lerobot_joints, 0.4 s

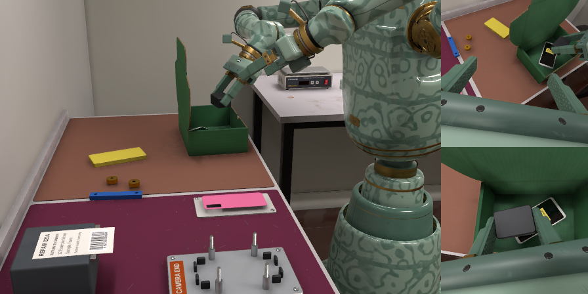R joints 94 20 -90 109 73 -99 -68, 553 -9 125, 66 12 -75, 18 -98 0, 54. L joints -13 130 14 124 135 -7 155, 527 219 243, 60 -55 -58, -72 -69 -10, 110. Torso joints 279. Base. Camera 876 1268 487, -23 -91 -36, -97 25 0
{"right_j1.pos": 93.8, "right_j2.pos": 19.9, "right_j3.pos": -90.2, "right_j4.pos": 109.0, "right_j5.pos": 73.1, "right_j6.pos": -99.2, "right_j7.pos": -68.0, "right_grip.pos": 49, "left_j1.pos": -13.0, "left_j2.pos": 129.6, "left_j3.pos": 14.2, "left_j4.pos": 123.8, "left_j5.pos": 135.2, "left_j6.pos": -7.0, "left_j7.pos": 155.5, "left_grip.pos": 100, "t1.pos": 279.4, "forward.pos": 0.0, "left.pos": 0.0, "turn_left.pos": 0.0}

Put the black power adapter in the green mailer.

{"right_j1.pos": 91.5, "right_j2.pos": 15.8, "right_j3.pos": -89.2, "right_j4.pos": 96.4, "right_j5.pos": 68.5, "right_j6.pos": -89.9, "right_j7.pos": -79.3, "right_grip.pos": 35, "left_j1.pos": -12.9, "left_j2.pos": 129.5, "left_j3.pos": 14.2, "left_j4.pos": 123.8, "left_j5.pos": 135.2, "left_j6.pos": -7.0, "left_j7.pos": 155.5, "left_grip.pos": 100, "t1.pos": 279.4, "forward.pos": -0.2, "left.pos": -0.3, "turn_left.pos": 0.0}
